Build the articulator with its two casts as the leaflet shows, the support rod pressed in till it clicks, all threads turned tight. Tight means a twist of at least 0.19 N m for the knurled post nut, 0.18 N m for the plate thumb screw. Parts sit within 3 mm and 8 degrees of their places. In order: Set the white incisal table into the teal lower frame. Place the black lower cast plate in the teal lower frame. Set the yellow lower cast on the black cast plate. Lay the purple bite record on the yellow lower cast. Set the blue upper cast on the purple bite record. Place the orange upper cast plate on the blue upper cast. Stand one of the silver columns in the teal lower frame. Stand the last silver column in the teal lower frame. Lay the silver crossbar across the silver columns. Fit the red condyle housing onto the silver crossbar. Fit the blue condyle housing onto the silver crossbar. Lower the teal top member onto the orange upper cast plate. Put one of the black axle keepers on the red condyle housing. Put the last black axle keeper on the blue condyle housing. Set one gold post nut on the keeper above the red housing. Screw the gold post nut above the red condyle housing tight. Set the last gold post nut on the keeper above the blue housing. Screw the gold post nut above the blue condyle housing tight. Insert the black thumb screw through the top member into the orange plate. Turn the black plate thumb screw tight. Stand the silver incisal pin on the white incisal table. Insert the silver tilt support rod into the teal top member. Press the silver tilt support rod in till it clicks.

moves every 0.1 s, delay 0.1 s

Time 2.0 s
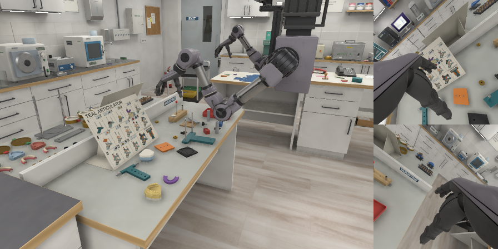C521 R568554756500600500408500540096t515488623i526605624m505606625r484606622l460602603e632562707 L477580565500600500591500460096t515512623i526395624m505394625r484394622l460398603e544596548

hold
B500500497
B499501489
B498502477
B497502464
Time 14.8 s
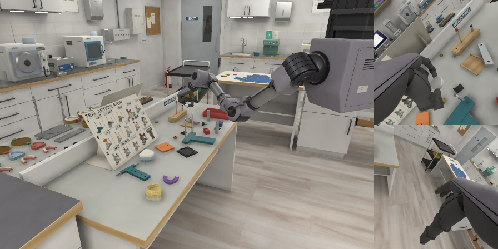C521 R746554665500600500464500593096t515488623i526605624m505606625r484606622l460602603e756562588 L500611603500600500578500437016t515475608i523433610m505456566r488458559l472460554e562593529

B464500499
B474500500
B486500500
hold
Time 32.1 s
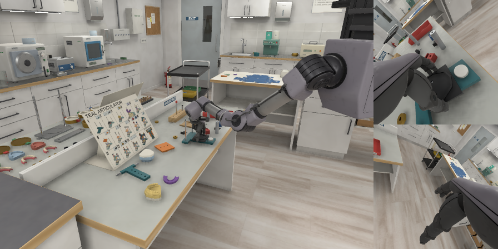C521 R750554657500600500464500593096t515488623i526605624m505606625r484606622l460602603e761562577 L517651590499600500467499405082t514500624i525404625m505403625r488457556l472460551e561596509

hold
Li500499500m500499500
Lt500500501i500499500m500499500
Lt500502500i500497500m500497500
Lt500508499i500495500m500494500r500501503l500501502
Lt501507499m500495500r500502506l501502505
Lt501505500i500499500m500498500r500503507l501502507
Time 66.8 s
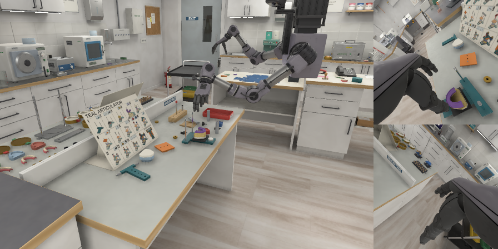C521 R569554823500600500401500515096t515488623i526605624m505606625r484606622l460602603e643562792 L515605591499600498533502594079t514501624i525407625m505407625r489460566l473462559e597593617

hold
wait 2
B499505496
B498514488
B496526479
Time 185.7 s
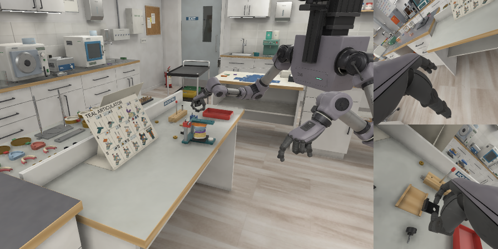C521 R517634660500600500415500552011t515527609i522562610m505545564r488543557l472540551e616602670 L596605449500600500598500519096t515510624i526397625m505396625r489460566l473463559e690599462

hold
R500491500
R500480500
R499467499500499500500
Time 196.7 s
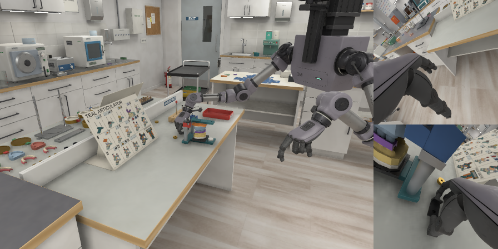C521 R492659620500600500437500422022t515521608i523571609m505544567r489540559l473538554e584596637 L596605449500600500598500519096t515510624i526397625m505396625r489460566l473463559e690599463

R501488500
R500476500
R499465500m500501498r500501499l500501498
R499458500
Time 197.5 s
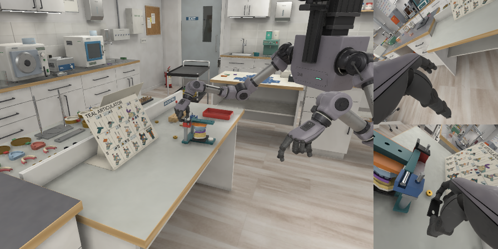C521 R492635620500600500437500422022t515521609i523571609m505545563r488543556l472540551e585595643 L596605449500600500598500519096t515510624i526397625m505396625r489460566l473463559e690599463

hold
hold
R500500500
hold
B500498503
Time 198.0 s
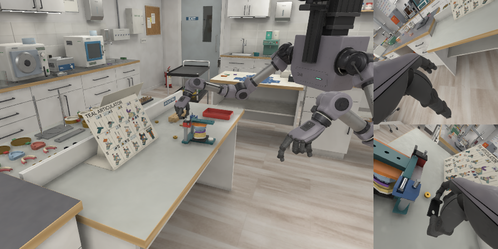C521 R492633620500600500437500422022t515521609i523571609m505545563r488543556l472540551e585595643 L596605449500600500598500519096t515510624i526397625m505396625r489460566l473463559e690599463

B501489513
B502476527
B504462542
B505452554
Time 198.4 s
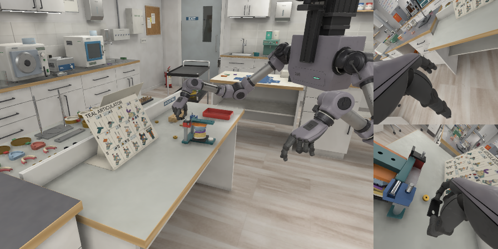C521 R485633614500600500443500418022t515521609i523571609m505545563r488543556l472540551e576595645 L602605452500600500596500526096t515510624i526397625m505396625r489460566l473463559e694599472

B507444563
B508438570
B508435573
B509434575
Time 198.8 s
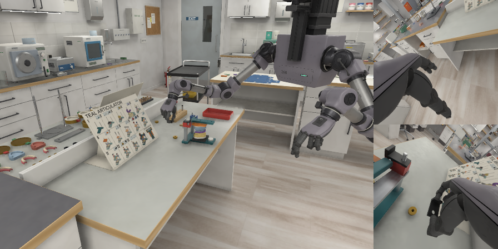C521 R468633599500600500460500408022t515521609i523571609m505545563r488543556l472540551e552595646 L614605462499600500589501545096t515510624i526397625m505396625r489460566l473463559e701599500

B508437572
B508442566
B506451557
B505461544
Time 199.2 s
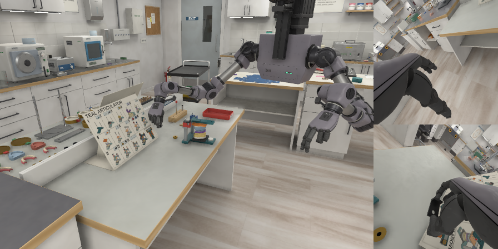C521 R454633578500600500480500402022t515521609i523571609m505545563r488543556l472540551e528595642 L625605475499600500578501562096t515510624i526397625m505396625r489460566l473463559e703599528

B503473531
B501487516
hold
hold
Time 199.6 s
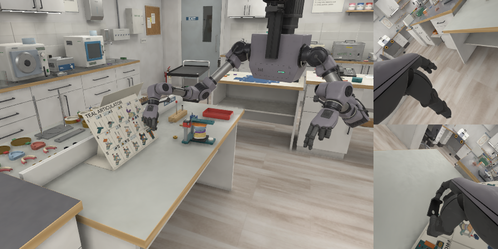C521 R452633574500600500485500401022t515521609i523571609m505545563r488543556l472540551e521595640 L628605478500600500575501566096t515510624i526397625m505396625r489460566l473463559e702599536

hold
hold
hold
R500491500
R500479500
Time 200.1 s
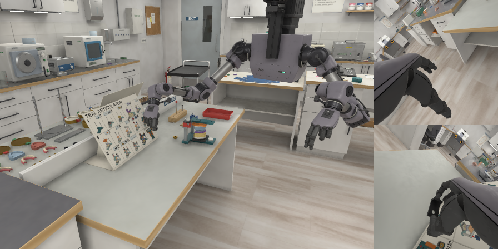C521 R452633574500600500484500401022t515521609i523571609m505545563r488543556l472540551e521595640 L628605478500600500576500566096t515510624i526397625m505396625r489460566l473463559e702599536

R501467501500499500500
R505459503499497500500
R515461510497489498500
R527471518496481497500
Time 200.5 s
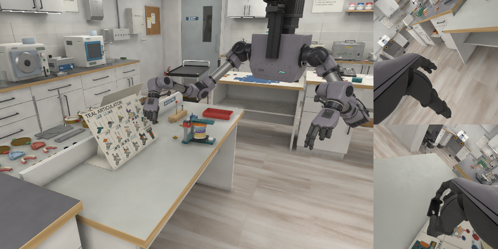C521 R454618575500600499488499401022t515521609i523571609m505545563r488543556l472540551e518592645 L628605478500600500576500566096t515510624i526397625m505396625r489460566l473463559e702599536

R534485523495477497500
R538494524494475496500
R539500524494474495500
R537501524494474496500
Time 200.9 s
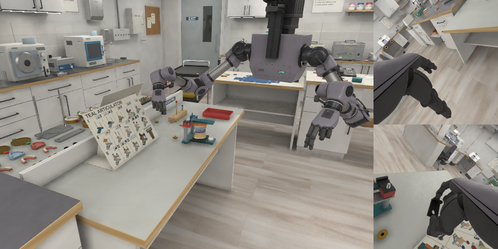C521 R470612585506599492525491404022t515521609i523571609m505545563r488543556l472540551e516590663 L628605478500600500576500566096t515510624i526397625m505396625r489460566l473463559e702599536

R537501525494474496500
R537501525494474495500
R538501524494474495500
R538501523494474496500
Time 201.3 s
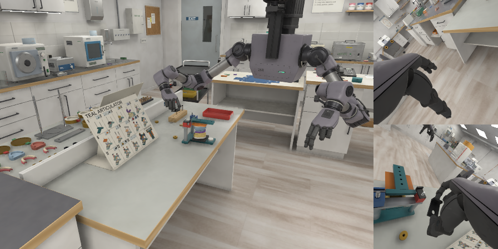C521 R486613595515598488558481420022t515521609i523571609m505545563r488543556l472540551e516586676 L628605478500600500576500566096t515510624i526397625m505396625r489460566l473463559e702599536

R536501524494475496500
R536501523494475496500
R536502523495475496500
R533505521495477496500
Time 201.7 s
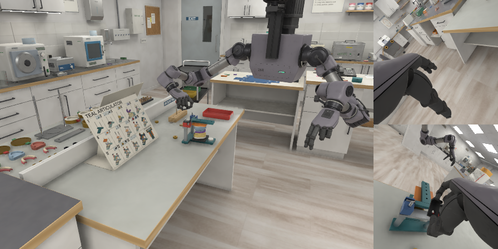C521 R501613604523596487580473447022t515521609i523571609m505545563r488543556l472540551e517582684 L628605478500600500576500566096t515510624i526397625m505396625r489460566l473463559e702599536

R522511514496484497500
R510516507498492498500
R504512502
hold
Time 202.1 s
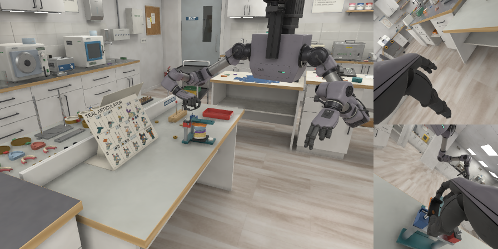C521 R507617608528595487587469461022t515521609i523571609m505545563r488543556l472540551e519585685 L628605478500600500575500566096t515510624i526397625m505396625r489460566l473463559e702599536

hold
hold
R500502500502502502500
R500504500503503505500
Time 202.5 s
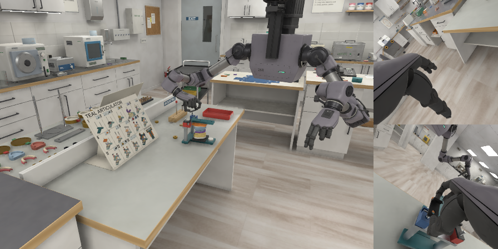C521 R507618608527596488587470460022t515521609i523571609m505545563r488543556l472540551e519585685 L628605478500600500576500566096t515510624i526397625m505396625r489460566l473463559e702599536

hold
R501502499
R502501498500501500500
R503501498
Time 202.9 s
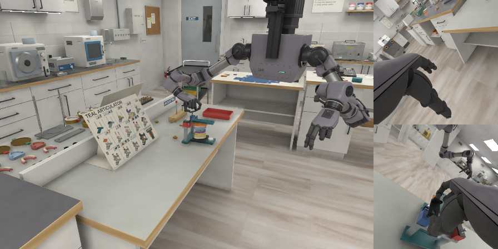C521 R508619608524597489587474457022t515520609i523571609m505545563r488543556l472540551e520585686 L628605478500600500575500566096t515510624i526397625m505396625r489460566l473463559e702599536

R502501499500500501500
R502502499501500502500
R502503499503500507500
R503504499506500513500
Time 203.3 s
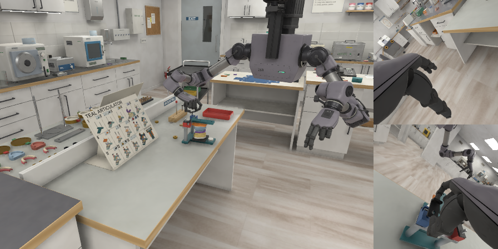C521 R508620608519598491588479457023t515520609i523570609m505545563r488543556l472540551e520585686 L628605478500600500576500566096t515510624i526397625m505396625r489460566l473463559e702599536

R503504499509500518500t501508497i499496499
R502504499510500518500
R501503499506500512500
R500501500502500505500
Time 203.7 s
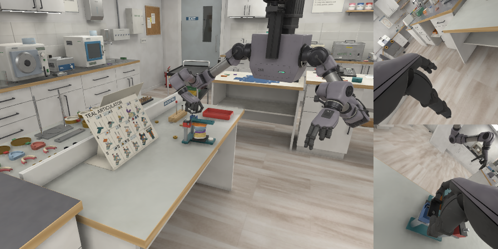C521 R508621608498600502590503456023t515520609i523571609m505545563r488543556l472540551e523591683 L628605478500600500575500566096t515510624i526397625m505396625r489460566l473463559e702599536

hold
R500500500
R500501500
R500508500500500498500
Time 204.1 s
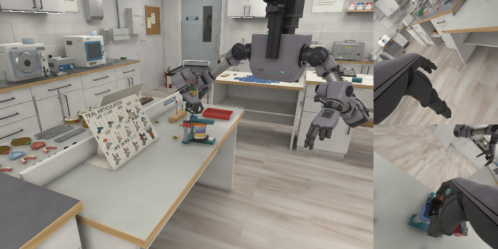C521 R508621608496600502590505456022t515521608i523571610m505545563r488543556l472540551e523591683 L628605478500600500575500566096t515510624i526397625m505396625r489460566l473463559e702599536

R501514500500500497500
R501511500500500497500
hold
hold
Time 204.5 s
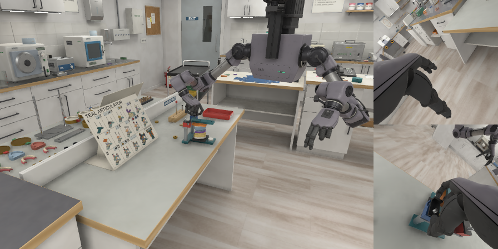C521 R508624608499600502590502456022t515521607i523572609m505545563r488543556l472540551e525593682 L628605478500600500576500566096t515510624i526397625m505396625r489460566l473463559e702599536

hold
Rt501503500i500496499
Rt500500501i500499500
Rt500499500i500501500
hold
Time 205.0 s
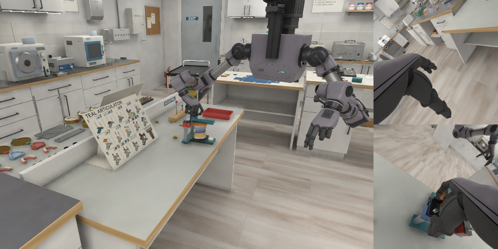C521 R508624608499600502590502456023t514521607i523573610m505545563r488543556l472540551e525593682 L628605478500600500575500566096t515510624i526397625m505396625r489460566l473463559e702599536

Rt500498500i500501500
Ri500501500
Rt500494502i500505501m500500501
Rt501493504i500505502m500500502r500498505l500499504
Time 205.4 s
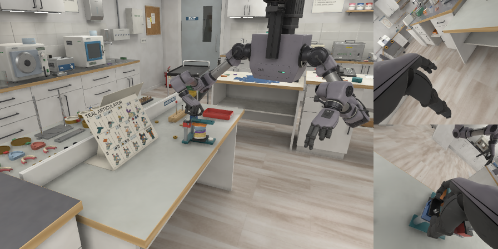C521 R508625608499600502590502456027t514518607i523575610m505545563r488543556l472540551e525593682 L628605478500600500575500566096t515510624i526397625m505396625r489460566l473463559e702599536

Rt501493504m500498508r500497506
Rt501498502m500499509r500498508l500499504
R500493500m500499508l500499504
R500480500t500502500r500500504l500499504
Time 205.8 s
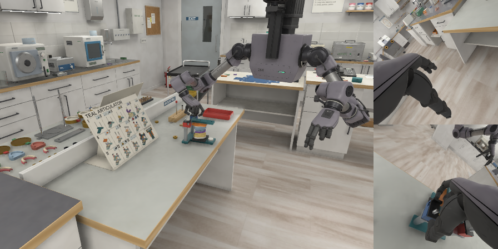C521 R508625608499600502590501456034t515512611i524579612m505543571r489540563l473539555e525593683 L628605478500600500576500566096t515510624i526397625m505396625r489460566l473463559e702599536

R499470500m500500502l500499504
R499467500
R500475500m500500501
R500488500
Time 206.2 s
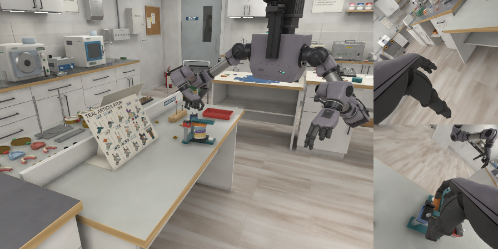C521 R508612608499600502590502456032t515514611i524579612m505543574r489540566l473538559e519585685 L628605478500600500576500566096t515510624i526397625m505396625r489460566l473463559e702599536

hold
hold
hold
R500500500t500500501i500501502m500500501
Rt500496506i500507508m500501511
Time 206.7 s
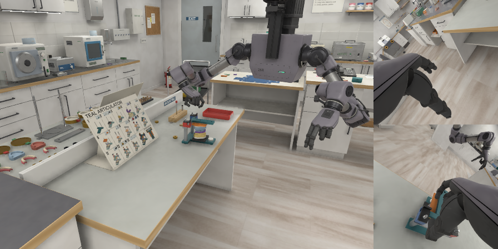C521 R508612608499600502590501456032t515514611i524579612m505543574r489540566l473538559e518584685 L628605478500600500575500566096t515510624i526397625m505396625r489460566l473463559e702599536

Rt500487512i501517513m500513534
Rt500478511i502522510m500544547
Rt500480506i502517504m500558538
Rm500549518
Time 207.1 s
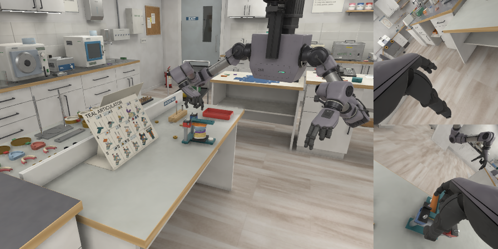C521 R508612608499600502590501456082t515494623i526602625m505579623r489540566l473538559e518584685 L628605478500600500575500566096t515510624i526397625m505396625r489460566l473463559e702599536

Rt500495500i500504500m500527503
Rt500497500
hold
hold
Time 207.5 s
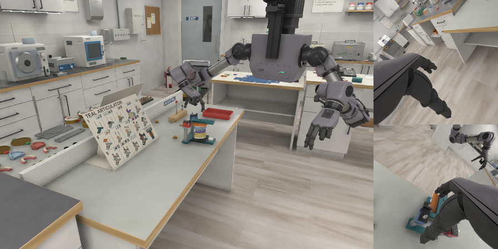C521 R508612608499600502590501456096t515488623i526606624m505606626r489540566l473538559e518584685 L628605478500600500576500566096t515510624i526397625m505396625r489460566l473463559e702599536

B494502500
B480504500
B464506500
B452507500
B446509500
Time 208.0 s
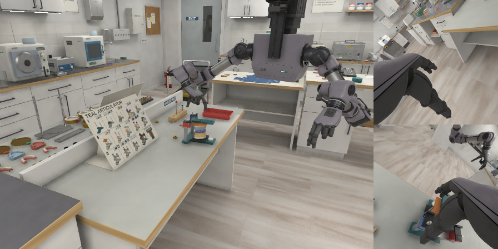C521 R516612614499600502590501456096t515488623i526606624m505606626r489540566l473538559e528584693 L635605484500600500576500566096t515510624i526397625m505396625r489460566l473463559e712599544

B446509500
B453508500
B464506500
B481503499
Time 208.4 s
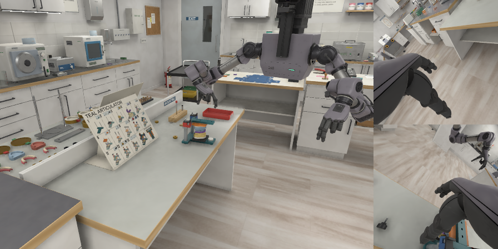C521 R532612629499600502590501456096t515488623i526606624m505606626r489540566l473538559e543584707 L652605499500600500575500566096t515510624i526397625m505396625r489460566l473463559e727599558

hold
hold
hold
hold
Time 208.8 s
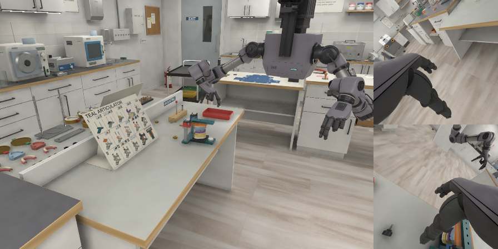C521 R534612631499600502590502456096t515488623i526606624m505606626r489540566l473538559e544584708 L653605501500600500576501565096t515510624i526397625m505396625r489460566l473463559e728599559

hold
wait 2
R499499499t500503501i500497501
R494493496500503500500t500508501i499493501m500496499
R485487492500508500500t500511501i499490501m500493499
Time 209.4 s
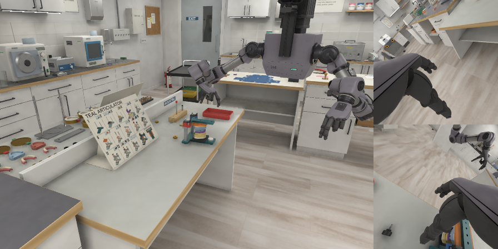C521 R533611630499600502589501454096t515491624i526603625m505605626r489540566l473538559e544584707 L653605501500600500576500565096t515510624i526397625m505396625r489460566l473463559e728599559

R468489482499517500500t500512500i499489500m500490499
R453496473499525500500t500511500i499490500m500490500
R442500465499531500500t500511500i499490500m500489501
R438500463499533500500t500511500i499489500m500489500
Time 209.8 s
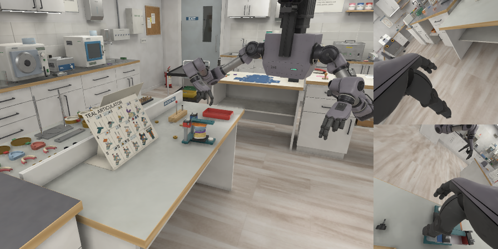C521 R515608620501600501569500428071t515505624i524589625m505593625r489540566l473538559e542588694 L653605501500600500576500565096t515510624i526397625m505396625r489460566l473463559e728599559

R437500462499534501500t500512500i499489500m500489500
R436502462499535501500t500505500i499490500m500489500
R441513465499532501500t500503500i500495500m500490500
R448526469499528502500t500502500i500496500m500495500
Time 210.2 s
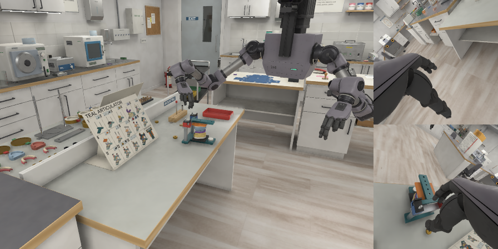C521 R492609606502600500533499406049t515515624i523578625m505581625r489540566l473538559e540588672 L653605501500600500576500565096t515510624i526397625m505396625r489460566l473463559e728599559

R467536480499518502500t500503500m500496500
R484540491499509502500t500499500i500499500m500499500
R494539498t500504500i500497500m500497500r500500499l500500499
R499535499500501502500t500501500i500500499m500499500r500500501l500499500
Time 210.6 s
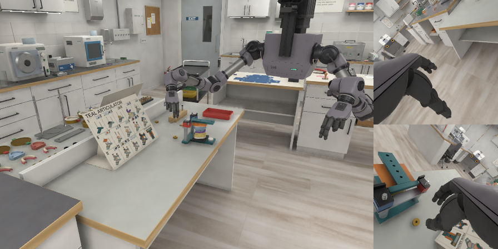C521 R480625599501600498511498401044t515516624i523575625m505576625r489540566l473538559e542590664 L653605501500600500576500565096t515510624i526397625m505396625r489460566l473463559e728599559

R500533499t500503500i500499500r500500501
R500532500i500501500m500501500r500500501
R500532501
R500532500i500501500
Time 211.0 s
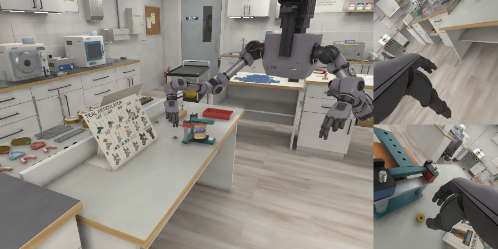C521 R480639599500600498511498401041t515519624i523575625m505575625r489540566l473537559e545593662 L653605501500600500576500565096t515510624i526397625m505396625r489460566l473463559e728599559

R500530500
R500524500
R500515500
R500506500
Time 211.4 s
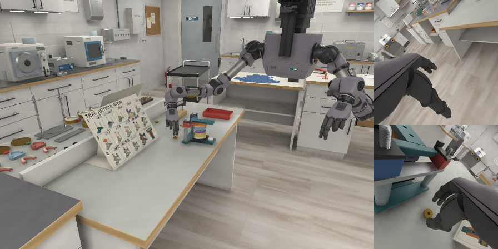C521 R480649599500600498511498401042t515519624i523575625m505576625r489540566l473537559e546593660 L653605501500600500576500565096t515510624i526397625m505396625r489460566l473463559e728599559

hold
hold
R501509500
R501516500
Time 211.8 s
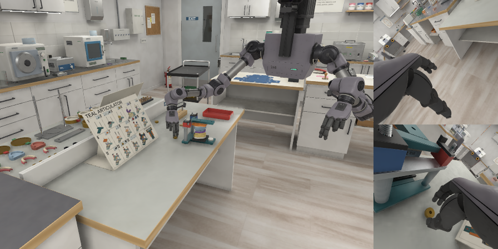C521 R480652599500600498511498401042t515519624i523575625m505576625r489540566l473537559e546593660 L653605501500600500576500565096t515510624i526397625m505396625r489460566l473463559e728599559

R501512499
hold
R499500500
hold
R500500500t500502500i500499500m500498500
